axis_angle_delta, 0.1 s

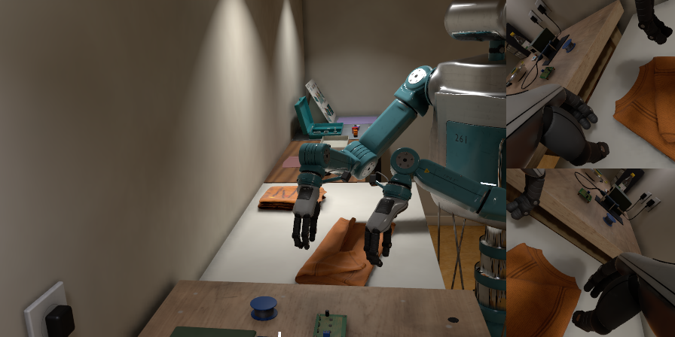R 599 -126 86, 0 0 -100, 85 53 0, 33, tips 15 23 124, 21 71 125, 4 71 125. L 517 45 80, -5 -1 -100, -95 -32 5, 34, tips 15 -23 124, 21 -71 125, 4 -72 126. Base. Camera 1317 905 609, -47 -85 -25, -86 50 -7

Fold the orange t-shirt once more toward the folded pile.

right position: 2.1 1.0 -0.3; rotation: 0.00 0.01 1.00 5.2; gripper: 3.3; thumb: 0.0 0.0 0.0; index: 0.0 0.0 0.0; middle: 0.0 0.0 0.0
left position: 2.0 -1.0 -0.1; rotation: 0.09 -0.45 0.89 2.8; gripper: 3.4; thumb: 0.0 0.0 0.0; index: 0.0 0.0 0.0
base: 0.0 0.0 0.0
